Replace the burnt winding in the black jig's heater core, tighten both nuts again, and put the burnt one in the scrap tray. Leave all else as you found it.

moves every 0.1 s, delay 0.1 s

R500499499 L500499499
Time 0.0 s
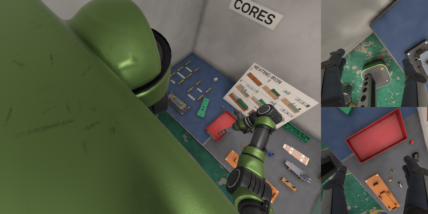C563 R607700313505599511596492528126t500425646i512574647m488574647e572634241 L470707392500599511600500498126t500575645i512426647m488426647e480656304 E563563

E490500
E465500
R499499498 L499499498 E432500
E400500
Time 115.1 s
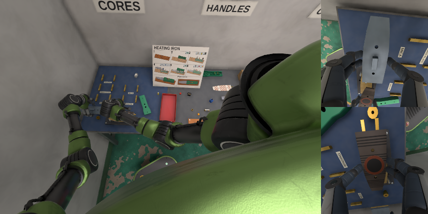C563 R438717347500600500479500402051t500465645i512534646m488533646e510649290 L383715353500600499504501600050t500535645i512468646m488467646e424644261 E472563

R570499517500535499500
R570499517500536499500
R570499517500537499500
R570499517500537499500
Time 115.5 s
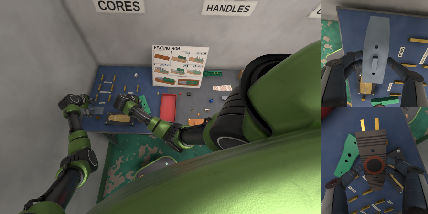C563 R461717353499600500442499419051t500465645i512534646m488533646e521653288 L383715353500600499504501600050t500535645i512468646m488467646e423644260 E472563

R570500517500538499500
R569500517500538499500
R569499517500539500500
R568500516500539500500
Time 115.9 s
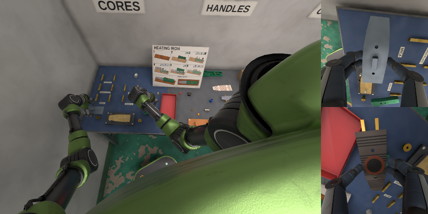C563 R484717359499600500413499452051t500465645i512534646m488533646e528654287 L383714353500600499504501600050t500535645i512468646m488467646e423644260 E472563

R568504516500539500500
R563509515500537500500
R547512511500528499500
R528512506500517499500
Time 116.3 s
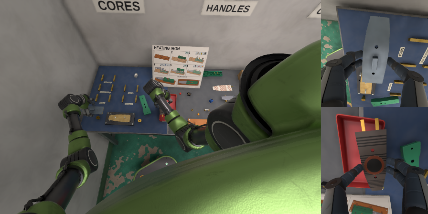C563 R507718365498600500400498495051t500465645i512534646m488533646e533655289 L383714353500600499504501600050t500535645i512468646m488467646e423644260 E472563

R512509502
hold
hold
hold
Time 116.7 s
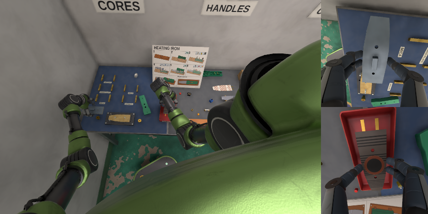C563 R514722367499600500401499510051t500465645i512534646m488533646e534655291 L383715352500600499504501600050t500535645i512468646m488467646e423644260 E472563

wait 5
R500499499
hold
hold
R500499499
hold
hold
R502505499495500501500
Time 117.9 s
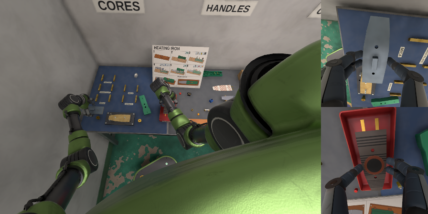C563 R514722367499600500401499510051t500465645i512534646m488533646e534654291 L383714352500600499504501600050t500535645i512468646m488467646e423644260 E472563

R504511499490500502500
R504517499490500501500
R503520499493500501500
R502520499
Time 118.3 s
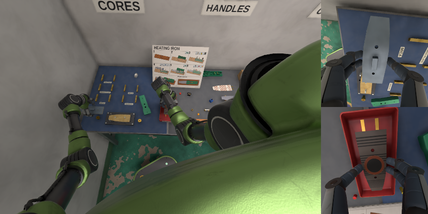C563 R515726366498600491401499510051t500465645i512534646m488533646e533653295 L383715353500600499504501600050t500535645i512468646m488467646e423644260 E472563

R501517498
R500511498
R500506499
R500502500501500500500
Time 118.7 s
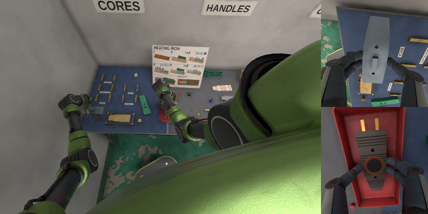C563 R515732366498599489401499510051t500465645i512534646m488533646e532653297 L383714352500600499504501600050t500535645i512468646m488467646e423644260 E472563

hold
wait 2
Rt500504500i500496500m500497500
Rt500499500i500499500m500499500
Rt500499500i500502500m500502500
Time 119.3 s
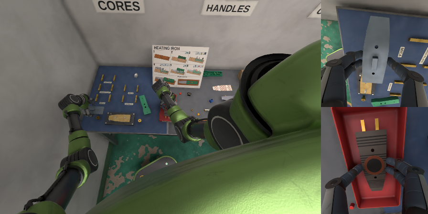C563 R515733366498599489401499510051t500465645i512534647m488533646e532653297 L383714352500600499504501600050t500535645i512468646m488467646e423644260 E472563

R501500499t500497500i500503500m500503500
hold
Rt500499500
Rm500502500
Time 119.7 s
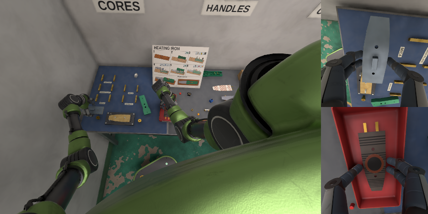C563 R515733367498599489401499510055t500464645i512536647m488534647e532653298 L383715352500600499504501600050t500535645i512468646m488467646e423644260 E472563

Rt500498500m500503500
R500498499i500502500
R500497499
R500489498501500500500t500497500m500503500
R501477498503500501500m500503500
R501465498512500502500t500499500i500499500
